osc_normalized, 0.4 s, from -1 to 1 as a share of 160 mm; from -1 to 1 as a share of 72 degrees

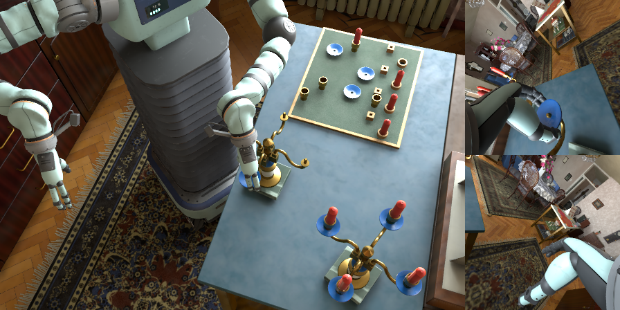R 360 -471 336, 0 0 -100, 90 -43 0, 81, tips 12 -8 104, 17 86 105, 4 87 105. L 540 -80 216, -2 6 -100, -95 30 4, 53, tips 13 -6 104, 20 -71 105, 5 -71 106. Base. Camera 986 -366 1258, -44 24 -87, 57 82 -6

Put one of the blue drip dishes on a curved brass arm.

[0.000, 0.000, 0.000, 0.000, 0.000, 0.000, -1.00, 0.000, 0.000, 0.000, 0.000, 0.000, 0.000, 0.000, 0.000, 0.000, -0.005, -0.002, -0.041, 0.000, 0.000, 0.000, 0.05, 0.000, 0.000, 0.000, 0.000, 0.000, 0.000, 0.000, 0.000, 0.000, 0.000, 0.000, 0.000]
